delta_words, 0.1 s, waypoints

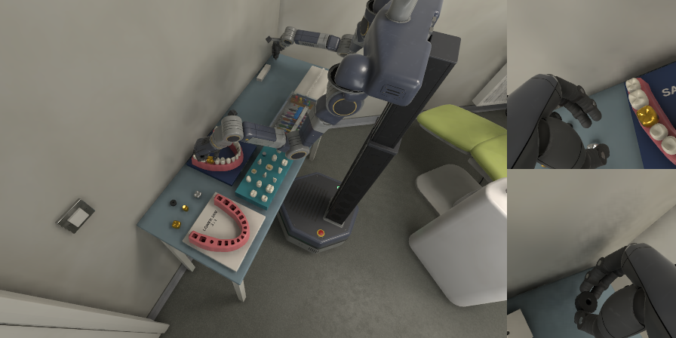R 133 981 1433, -10 99 6, -17 -7 98, 19, tips 15 29 125, 24 63 125, 7 63 126, -10 42 56, -22 42 51. L -174 854 601, 0 100 0, 98 0 -21, 27, tips 15 -25 124, 23 -68 125, 6 -68 126, -10 -40 66, -22 -40 59. Base. Camera 1025, 0 84 54, 100 0 0

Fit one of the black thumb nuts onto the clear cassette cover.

R right 17 up 19 near 50 tipaway 1 ccw 18 tipright 2 close 14t501511497i499496499m500494498r500499500l501499501 L near 1 close 1t500500500i500499501m500500500l500500500 B500500500
